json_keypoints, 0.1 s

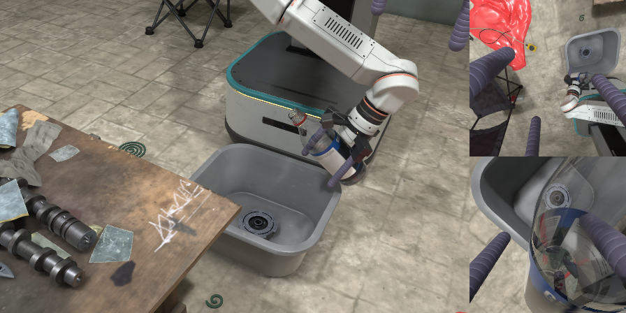R 445 184 246, 23 -37 -90, -3 -93 38, 100. L 674 322 703, 0 0 -100, 0 -100 0, 116. Camera 1233 349 890, -69 -36 -63, -48 88 3
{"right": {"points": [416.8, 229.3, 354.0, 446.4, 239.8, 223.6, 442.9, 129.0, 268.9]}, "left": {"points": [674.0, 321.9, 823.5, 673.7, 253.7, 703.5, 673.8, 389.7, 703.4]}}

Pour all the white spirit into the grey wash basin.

{"right": {"points": [410.4, 231.9, 349.5, 437.7, 241.9, 219.2, 433.4, 133.4, 262.4]}, "left": {"points": [673.9, 321.7, 823.7, 673.8, 253.7, 703.7, 673.8, 389.7, 703.7]}}
